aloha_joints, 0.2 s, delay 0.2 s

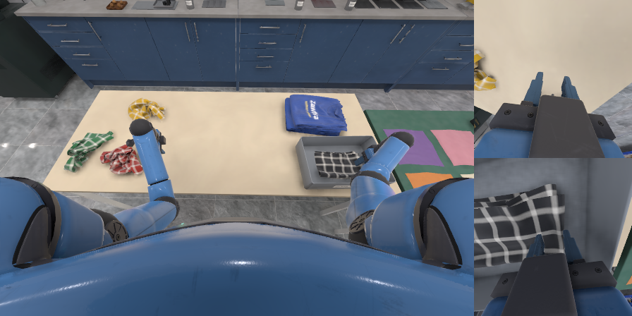R joints 50 42 46 1 -86 -51, 469 -667 53, 4 -2 -100, 2 -100 2, 40. L joints 21 14 102 -2 -102 -103, 524 391 113, 21 12 -97, -96 -14 -23, 40. Torso joints 703. Base. Head 0 62. Camera 95 0 810, 47 0 -88, 0 -100 0
[0.360, 0.238, 1.787, -0.036, -1.782, -1.790, 0.42, 0.869, 0.732, 0.810, 0.024, -1.501, -0.891, 0.43, 0.703, 0.000, 0.000, 0.000, 0.002, 1.083]

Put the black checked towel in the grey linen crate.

[0.360, 0.239, 1.786, -0.036, -1.781, -1.790, 0.42, 0.861, 0.757, 0.687, -0.015, -1.382, -0.879, 0.43, 0.703, 0.000, 0.000, 0.000, 0.002, 1.083]
